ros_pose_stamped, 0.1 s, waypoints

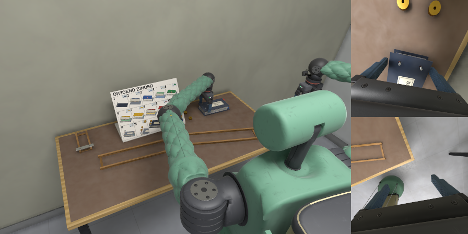R 550 -527 288, 0 0 -100, 0 -100 0, 110. L 969 -154 46, -1 0 -100, 99 12 -1, 110. Base. Camera -267 434 996, 75 -23 -61, -28 -96 2
right_pose: {position: {x: 0.5498, y: -0.5274, z: 0.2878}, orientation: {x: -1.000, y: 0.000, z: 0.001, w: 0.001}}
right_gripper: {position: 0.1100}
left_pose: {position: {x: 0.9692, y: -0.1544, z: 0.0459}, orientation: {x: -0.661, y: -0.750, z: 0.002, w: 0.003}}
left_gripper: {position: 0.1100}
base: {forward: 0.0000, left: 0.0000, turn_left: 0.000}

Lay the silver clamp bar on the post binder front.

right_pose: {position: {x: 0.5497, y: -0.5274, z: 0.2878}, orientation: {x: -1.000, y: 0.000, z: 0.001, w: 0.000}}
left_pose: {position: {x: 0.9579, y: -0.1493, z: 0.0742}, orientation: {x: -0.662, y: -0.750, z: 0.001, w: 0.002}}
base: {forward: 0.0000, left: -0.0005, turn_left: 0.000}
